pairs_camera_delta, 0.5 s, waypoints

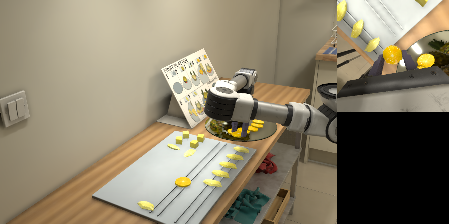R 283 81 1464, -10 97 22, -48 -24 84, 50. Base. Camera 718, -4 -92 -39

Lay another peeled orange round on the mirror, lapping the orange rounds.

position x=+118 y=-53 z=+112 rotation rx=-1.8 ry=+3.5 rz=+1.1 grip=-2 | base forward=+0 left=+0 turn_left=+0.0
